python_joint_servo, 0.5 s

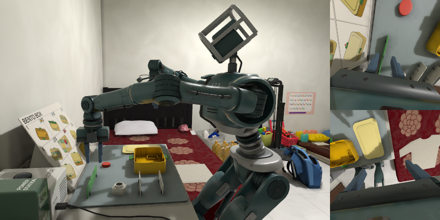R joints 114 70 -89 124 -70 104 -123, 340 -281 240, 0 0 -100, 0 -100 0, 110. L joints 100 14 -117 55 -67 76 -54, 601 127 92, 0 -1 -100, -100 0 0, 34. Torso joints 303. Base. Camera 451 1020 422, -13 -98 -16, -99 12 1
right.servo_j([1.982, 1.217, -1.560, 2.163, -1.224, 1.815, -2.152])
right.gripper.move(0.110)
left.servo_j([1.751, 0.239, -2.047, 0.956, -1.162, 1.327, -0.944])
left.gripper.move(0.034)
torso.move(0.303)
base.move(0.000, 0.000, 0.000)

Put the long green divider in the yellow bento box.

right.servo_j([1.982, 1.216, -1.560, 2.162, -1.224, 1.816, -2.152])
left.servo_j([1.727, 0.235, -2.051, 0.941, -1.170, 1.309, -0.952])
left.gripper.move(0.020)
